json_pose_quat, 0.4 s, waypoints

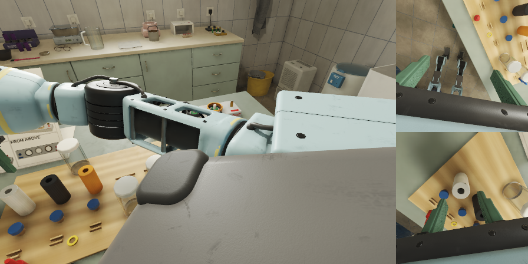R 649 -178 137, -2 0 -100, 27 -96 0, 54. L 431 -33 318, 0 0 -100, 0 -100 0, 110. Base. Head -70 40. Camera 130 -79 502, 26 -72 -64, -94 -34 0
{"right": {"position": [0.649, -0.178, 0.137], "rotation": [0.001, 0.991, 0.137, -0.011], "gripper": 0.054}, "left": {"position": [0.431, -0.033, 0.318], "rotation": [0.000, -1.000, 0.000, 0.000], "gripper": 0.110}, "base": [0.000, 0.000, 0.000], "head": [-1.221, 0.695]}

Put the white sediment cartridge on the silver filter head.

{"right": {"position": [0.651, -0.174, 0.128], "rotation": [0.000, 0.991, 0.137, -0.008]}, "left": {"position": [0.431, -0.034, 0.318]}, "head": [-1.220, 0.696]}
